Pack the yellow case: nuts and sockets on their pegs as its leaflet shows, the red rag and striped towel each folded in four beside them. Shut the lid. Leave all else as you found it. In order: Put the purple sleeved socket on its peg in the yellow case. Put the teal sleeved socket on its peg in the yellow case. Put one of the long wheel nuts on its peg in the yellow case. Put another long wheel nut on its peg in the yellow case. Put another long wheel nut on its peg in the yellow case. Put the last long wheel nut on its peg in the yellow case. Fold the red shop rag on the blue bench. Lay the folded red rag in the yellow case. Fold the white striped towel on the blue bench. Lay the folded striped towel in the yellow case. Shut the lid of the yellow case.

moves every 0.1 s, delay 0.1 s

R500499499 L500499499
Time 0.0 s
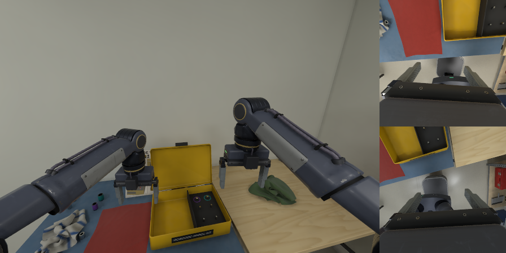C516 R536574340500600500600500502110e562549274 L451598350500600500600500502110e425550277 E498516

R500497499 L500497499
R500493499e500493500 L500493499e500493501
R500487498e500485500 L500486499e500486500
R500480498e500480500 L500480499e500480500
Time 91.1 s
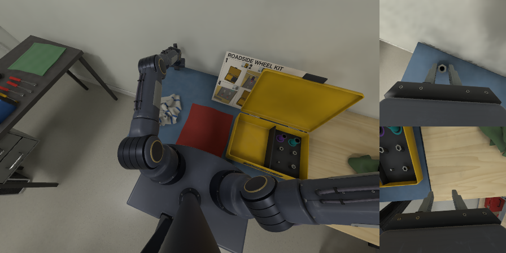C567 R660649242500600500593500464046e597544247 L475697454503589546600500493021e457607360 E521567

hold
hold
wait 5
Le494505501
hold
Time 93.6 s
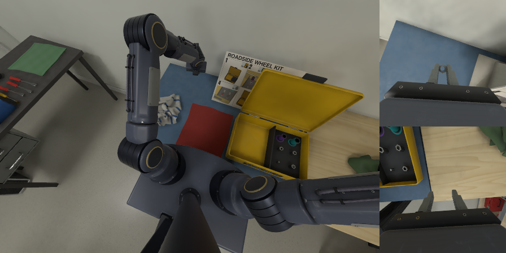C567 R660649242500600500593500464046e597544247 L509669413506589545599500486018e467563343 E521567

L541500449500503500500e533488479
L540500450500502500500
L542500448499502500500
L541500449499503500500
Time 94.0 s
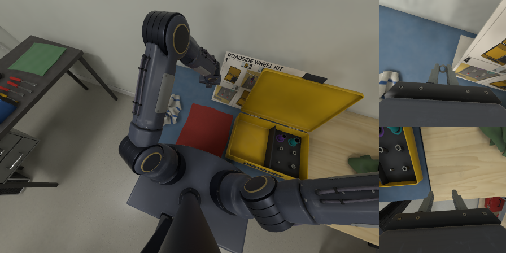C567 R660649242500600500593500464046e597544247 L527669391508589546598500483018e483557332 E521567

L542500447500503500500
L541500449500502500500
L542500449500503500500
L541500449500503500500
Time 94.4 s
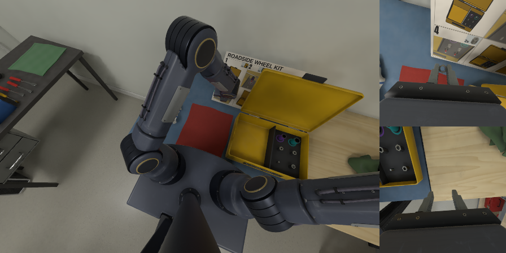C567 R660650242500600500593500464046e597544247 L545670368509589545598501479018e497555321 E521567

L541499448500503499500e525505477
L541499449
L541500449499503500500
L542500448500503500500
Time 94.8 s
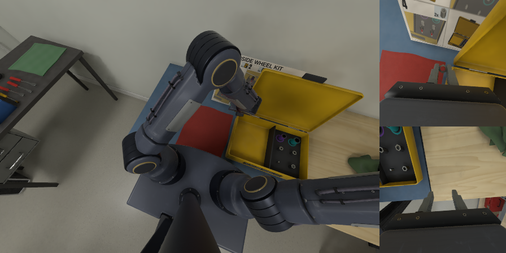C567 R660650242500600500593500464046e597544247 L563670346511589545597500475018e508557310 E521567

L542499448500503500500
L542499448500503500500
L540500450500503499500
L541500449500503499500e523521476
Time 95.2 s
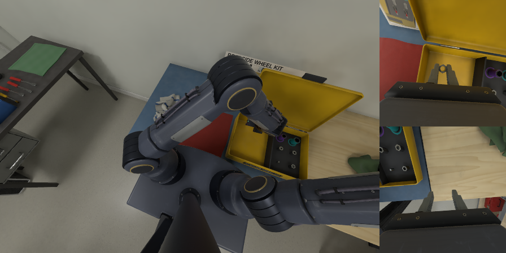C567 R660650243500600500593500464046e597544247 L582670324512589544596501471018e518562299 E521567

L541500448500503499500
L540502446500503500500
L537504447500503500500
L536505446
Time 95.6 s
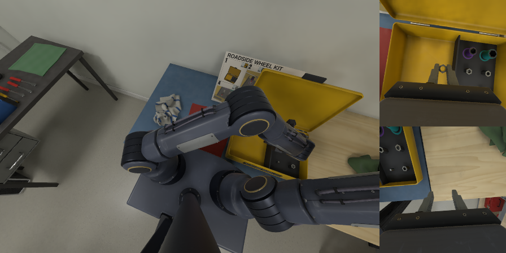C567 R660650243500600500593500464046e597544247 L599671302514589543595501468018e528572287 E521567

L530506452500502499500
L522506461500502499500
L513503476500502499500
L505500490
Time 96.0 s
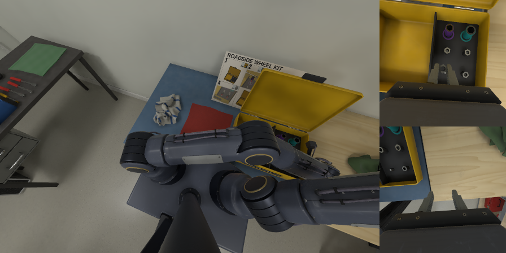C567 R660650243500600500593500464046e597544248 L612674281515589543594501465018e535586274 E521567

hold
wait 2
L499499500
hold
hold
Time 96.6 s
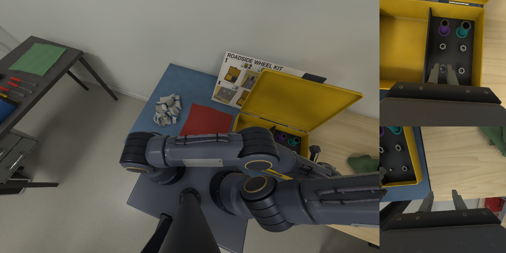C567 R660650243500600500593500464046e597544248 L614674279516589543593500464018e535588272 E521567

hold
hold
L498499500
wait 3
L496510499
L494520498e504512503
L495522498e504516508
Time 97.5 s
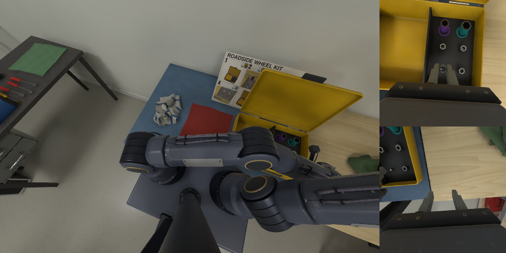C567 R660650243500600500593500464046e597544248 L614676279516589543593500464018e535589272 E521567

L498517499e504516508
L499510499
hold
hold
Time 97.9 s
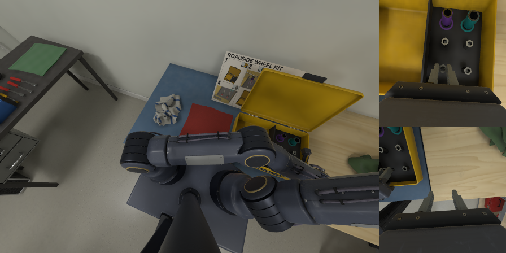C567 R660649243500600500593500464046e597544247 L613683279516589543593500464018e537594275 E521567

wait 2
L499500500
L499500500499500500500
L498502500
L498503500
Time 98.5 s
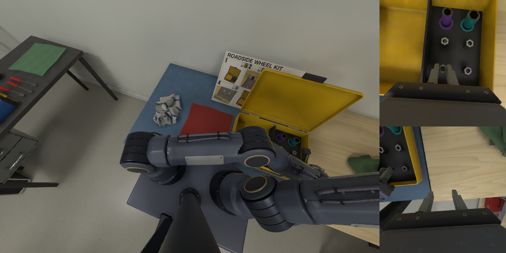C567 R660649243500600500593500464046e597544248 L613683279516589542593500464018e537594275 E521567

L499505500
L499505500
L498505500
L498504500e501506502
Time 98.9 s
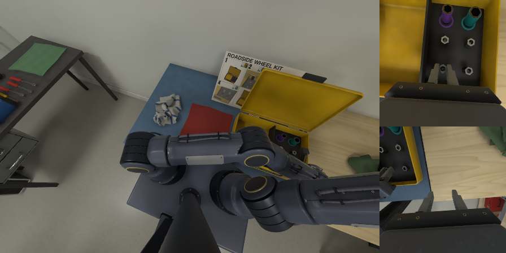C567 R660649243500600500593500464046e597544248 L613686279516590542593500464018e537596275 E521567

L498504500e502507502
L499505500e501507500
L499505501
L499504501
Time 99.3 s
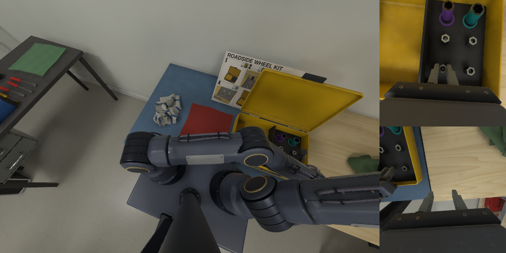C567 R660649243500600500593500464046e597544248 L613688279516589542593500464018e538597276 E521567

hold
L499499500
hold
hold
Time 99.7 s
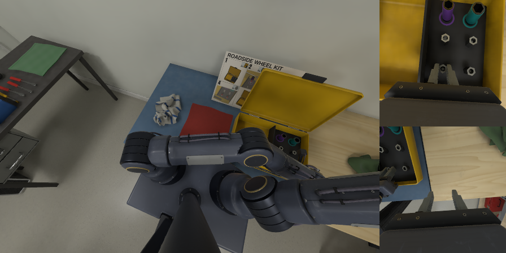C567 R660650243500600500593500464046e597544248 L613688279516589542593500464018e538598275 E521567

hold
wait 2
L498498501500500500516
L498496501
L498494501
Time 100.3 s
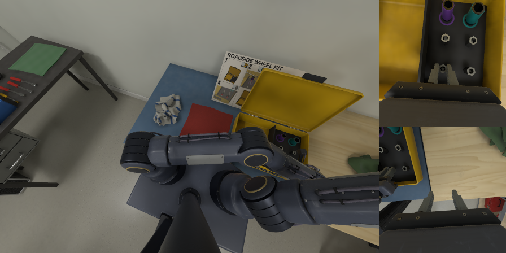C567 R660649243500600500593500464046e597544248 L613688279516590541593500464019e538598276 E521567

L499490500
L499480499
L497469499
L489461505498502501500
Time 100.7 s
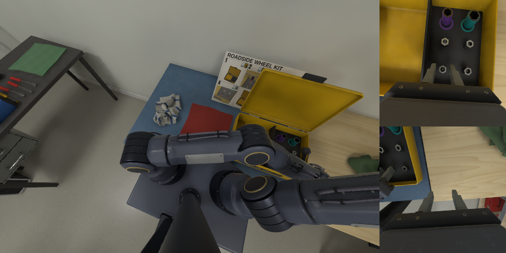C567 R660649243500600500593500464046e597544248 L613682279516589542593500464034e537594276 E521567

L480457514495504503500
L467467525491508505500
L457483531487511507500e473465559
L452490534486512509500e469475564
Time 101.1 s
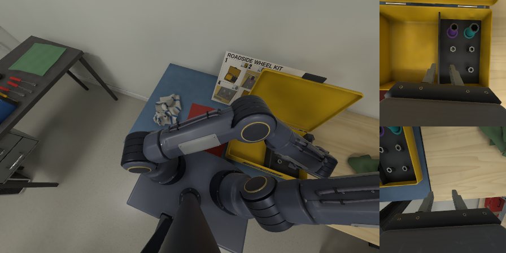C567 R660649243500600500593500464046e597544248 L602667287515594532590501456034e530576287 E521567

L451490535486511509500e466483560
L451490534486511509500e463488556
L455491531487511508500e465495549
L463493526489509507500
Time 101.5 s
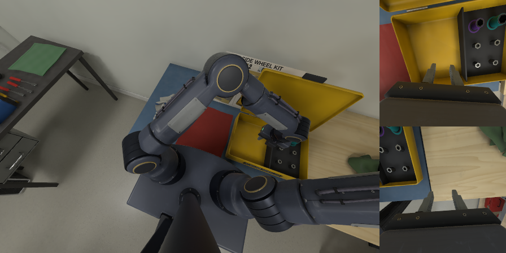C567 R660649243500600500593500464046e597544247 L583663301506599510581501441034e515567313 E521567

L472495519492507505500
L484497510
hold
hold
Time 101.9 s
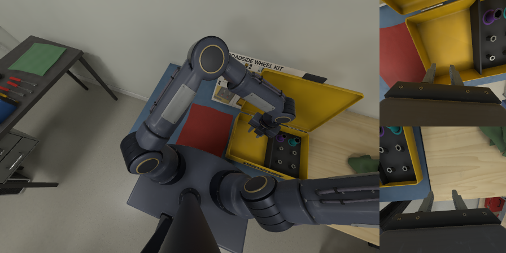C567 R660649242500600500593500464046e597544247 L574661308501600501575500434034e505566325 E521567

hold
L498499500 B499500500
B490499500
B476497500
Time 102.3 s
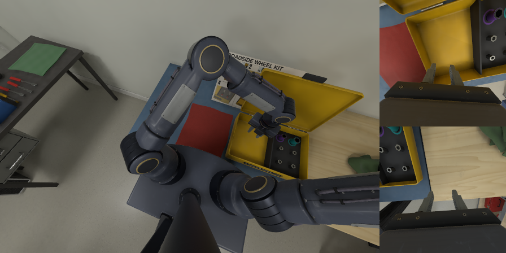C567 R660650242500600499593500464046e597544246 L573661308501600500575500434034e505566323 E521567

L498499496500500500500 B462494500
B455493500
L499499498 B458494500
B470496500
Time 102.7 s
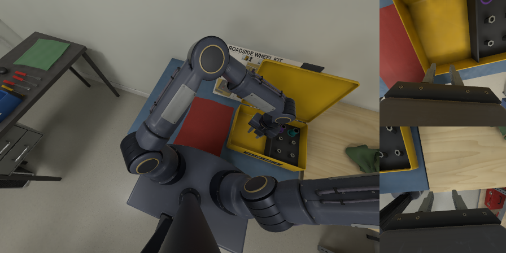C566 R660649243500600500593500464046e597544248 L573661308501600501575500434034e506566326 E521567

B486498500
hold
hold
hold
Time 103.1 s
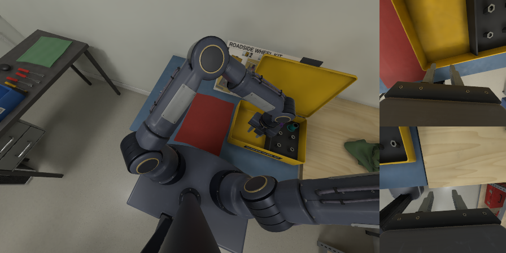C567 R660650243500600500593500464046e597544247 L573661308500600500576500434034e505566325 E521567

hold
R483502510500494500488 L487500504500505500500
R467505525500487500500 L476502512500510500500
R455506535500483499500 L469503517500512500500
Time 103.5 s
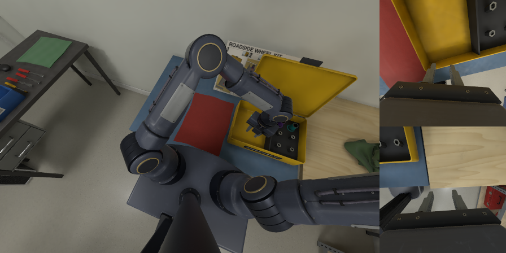C567 R654651248500600500596500473046e593541247 L569662311500600500571500429034e501565328 E521567

R450508538500481500500 L466504518500514500500
R448509539500479500500 L464504518500515500500
R449509539500479500500 L463504519500516500500e470497517
R448509539501480501500 L462504520500516500500e468499517
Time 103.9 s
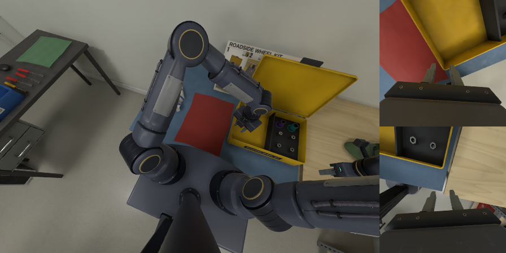C567 R635654263501600499600499499034e587538244 L556664318501600500556500417034e493563332 E521567

R448509540501480501500 L462505520500516500500e467499515
R448509539500480500500 L462505520501516500500e468499512
R448509539500480500500 L462504520501516501500
R448509539500479500500 L462504520500516501500
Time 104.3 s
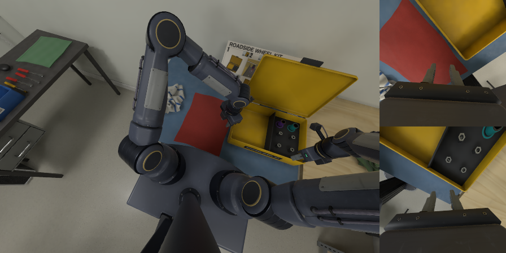C567 R614659280501600500596500529034e583536246 L540666327501600501534500406034e479562339 E521567

R447509540500479500500 L461504520500517500500
R449509540501480501500 L461504520500517500500
R447510540501479501500 L461504520500517500500
R448510540501479500500 L461505520500516500500e464503504
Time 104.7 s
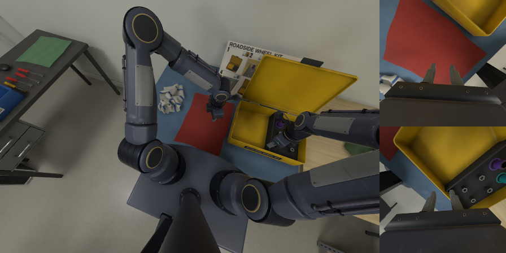C567 R592663298500600500582500557034e581537258 L524668336501600500509500400034e464561342 E521567

R449509540500480500500e480508541 L462505519500516501500e466503503
R449509540500480501500e478510540 L463504520501516501500e467502500
R448509540501479501500 L464504519501515500500
R450509539501480500500 L467503517500514500500
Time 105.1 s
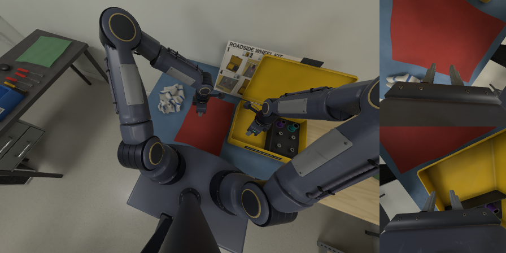C567 R570668316500600499560500580034e573540275 L508670345500600500485500401034e449562343 E521567

R453509537501481500500 L471503515500513501500
R460507531500484501500 L476503513500511501500
R470505523500488501500 L481502510500508500500
R485502511501494500500 L489500505501505500500
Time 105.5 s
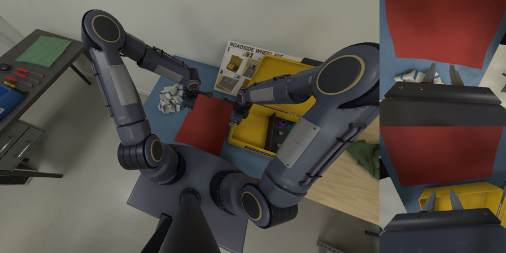C567 R550672331500600499536500593034e563547290 L496672352500600500467500406034e437563341 E521567

R496500502501498500500
hold
hold
hold
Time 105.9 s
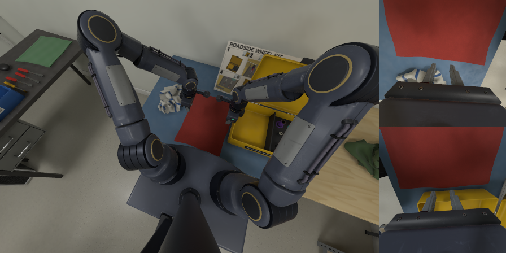C567 R549672332500600500534500594034e562547291 L495672352500600500465500406034e436563340 E521567

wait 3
R502500499 L502500499
hold
hold
R500499499
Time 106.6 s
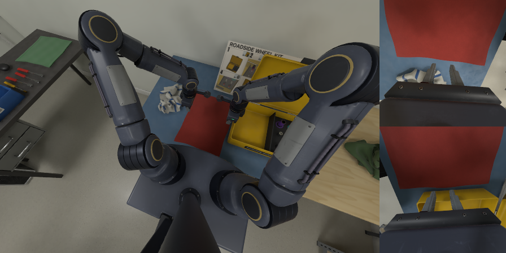C567 R549672332500600500535500594034e562548291 L495672352500600501465500406034e436563341 E521567

hold
R500502499 L500502499
R500516499 L500515500
R501530500 L501530500
R501536501500501500500 L501537501499500500500e509526519
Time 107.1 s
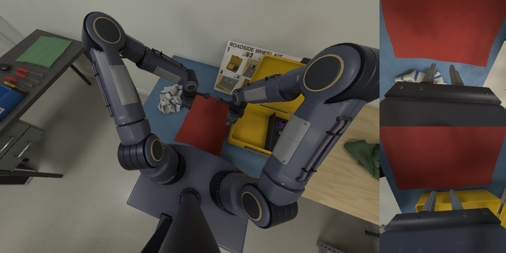C567 R549678333500600500534500594034e561551296 L495678353500600500465500406034e439567344 E521567

R501537500 L500537501e508528519
R500531500 L499530500e507523514
R500525499 L500524499
R500522499 L501521499
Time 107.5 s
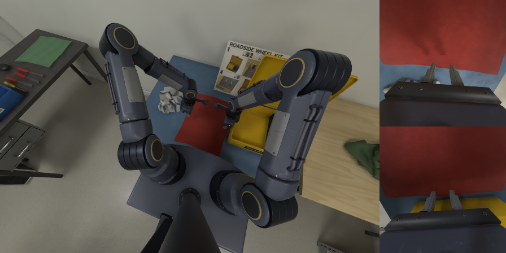C567 R549691333500600500535500594034e559559303 L495691353500600499465499406034e441575349 E521567

R500519499 L501519499
R501514499 L500515499
R501509499 L500509499
R500504499 L500504499
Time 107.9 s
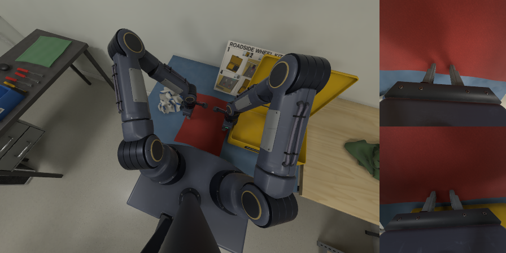C567 R550699333500600500535500594034e558565308 L495699353500600499465499406034e444581352 E521567

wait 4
R500501499
hold
hold
hold
R500501499500501500490 L500500499500501500490
R500501499500501500490 L500500499500502500490
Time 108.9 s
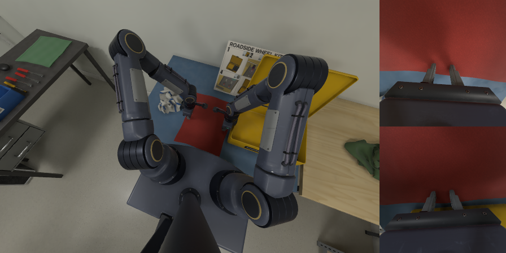C567 R550699333500600500535500594034e558566309 L495699353500600500465500406034e444581353 E521567

R500501499500501500490 L500500499500502500490
R500501499500502501490
R500501499500501501490 L500500499500500500490
R500501499500499500490 L500500499500499500490
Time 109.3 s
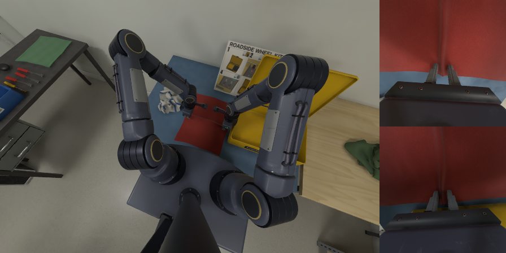C567 R550699333500600500538500593016e558566309 L496699353500600500463500407024e444581353 E521567

R500501498500498500493 L500500499500499500490
R500500498500498500494 L500499499500499500490
R500499499500500500500 L500498499500499500493
R500498499 L500498499500500500494
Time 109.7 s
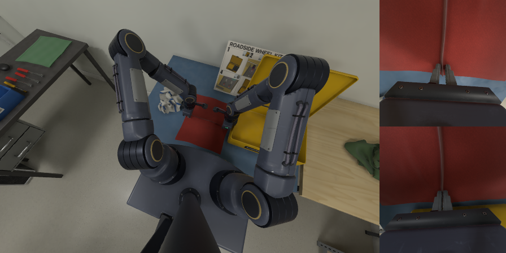C567 R550699333500600500536500593003e558566309 L495699353500600500464500407006e444581353 E521567

L500498499500501500500
L500498498500501500495
hold
hold
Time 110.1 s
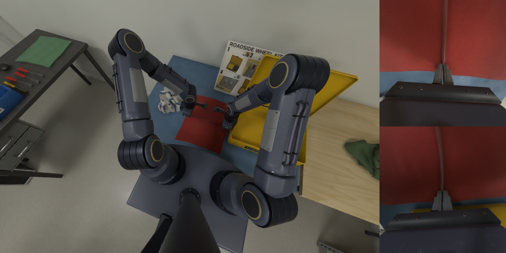C567 R549699333500600500536500593003e558566309 L495699353500600500463500407002e444581352 E521567

R498480494 L498480494
R495460488 L495460488500499500500
R490447480 L490448481e479461475
R486443474 L486443475e475458467
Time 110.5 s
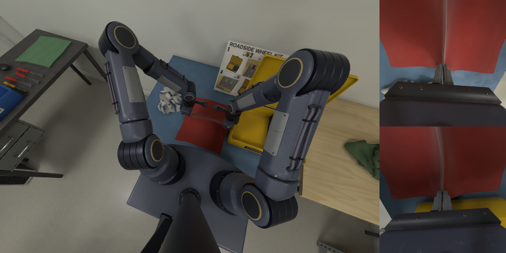C567 R548688329500600500536500593003e558559303 L494688350500600500464500407002e442574349 E521567

R482444468 L482444469
R479448463 L479448464
R477452461500500500500 L477452462
R477455462 L478455463
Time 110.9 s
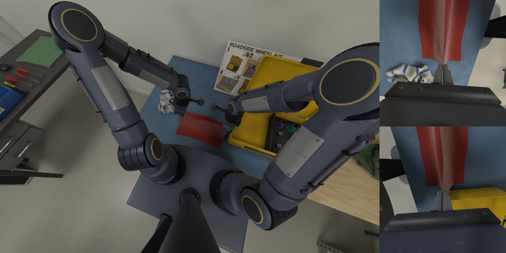C567 R538662314500600501536499593003e557537276 L484662335500600501464501407002e428550324 E521567

R482463468 L482462469
R487472476 L486471476
R493485487 L493485488
L498495496
